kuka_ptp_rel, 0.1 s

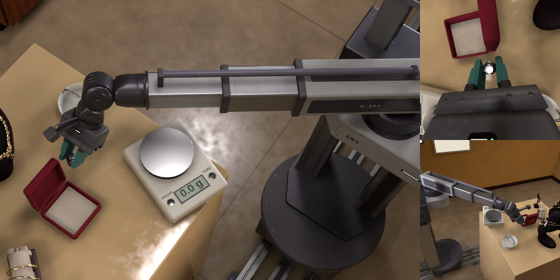R joints 52 138 138 30 -68 122, 573 -536 83, 60 -1 -80, -1 -100 0, 23. Torso joints 710. Camera 963 -27 1527, -38 -18 -91, -56 82 7

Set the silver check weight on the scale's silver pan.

PTP_REL {A1 0.21, A2 -4.1, A3 -4.1, A4 0.79, A5 0.32, A6 -0.46}
GRIP(0.3)
